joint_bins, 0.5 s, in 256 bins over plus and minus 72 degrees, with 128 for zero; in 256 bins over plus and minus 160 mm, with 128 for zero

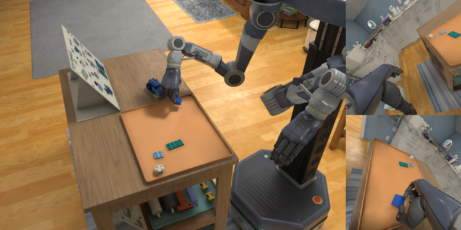R joints 38 22 -5 97 40 -105 -62, 443 -314 50, 0 0 -100, 72 70 0, 10, tips 18 29 107, 18 64 108, 6 44 64, -9 41 58, -21 40 52. L joints -44 49 65 135 -31 -116 -51, 382 238 180, 0 0 -100, -100 0 0, 96, tips 15 12 123, 21 -106 124, 4 -106 125, -13 -107 122, -28 -104 102. Torso joints 539. Camera 1009 638 920, -38 -65 -65, -84 53 -5

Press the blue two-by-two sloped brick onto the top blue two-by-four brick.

129 130 129 130 126 127 134 0 128 128 128 128 128 128 128 129 127 127 130 127 128 129 127 128 128 128 128 128 128 128 255 128 128 128 128 128 128 128 128 128 128 128 128 128 128 128 128
